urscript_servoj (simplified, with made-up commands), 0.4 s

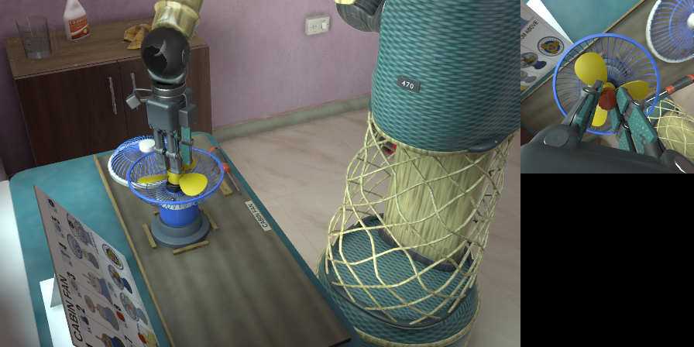R joints 141 14 17 97 -28 -51 100, 779 -196 201, -1 0 -100, -97 -24 1, 25. Torso joints 557. Camera 1383 552 864, -61 -53 -59, -66 75 2
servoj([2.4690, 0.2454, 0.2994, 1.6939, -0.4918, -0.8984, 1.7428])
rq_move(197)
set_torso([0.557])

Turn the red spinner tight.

servoj([2.4806, 0.1827, 0.2332, 1.6956, -0.3850, -0.8638, 1.9940])
rq_move(254)
